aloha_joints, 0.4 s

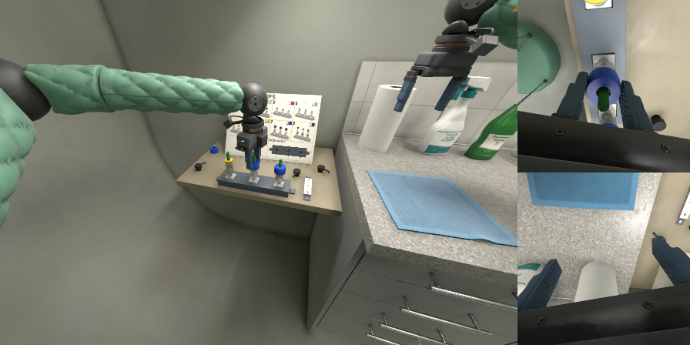R joints 133 74 -104 111 -69 111 -140, 599 -487 301, 0 0 -100, 0 100 0, 110. L joints 110 27 -100 111 106 -83 -46, 662 -32 103, 0 0 -100, 80 -61 0, 38. Torso joints 473. Camera 148 -11 428, 81 -6 -58, -8 -100 0
[1.920, 0.473, -1.749, 1.932, 1.849, -1.449, -0.807, 0.35, 2.318, 1.286, -1.808, 1.936, -1.200, 1.937, -2.448, 1.00, 0.473]

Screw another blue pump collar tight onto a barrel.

[1.859, 0.482, -1.684, 1.932, 1.813, -1.498, -1.692, 0.30, 2.317, 1.287, -1.808, 1.937, -1.200, 1.936, -2.448, 1.00, 0.473]
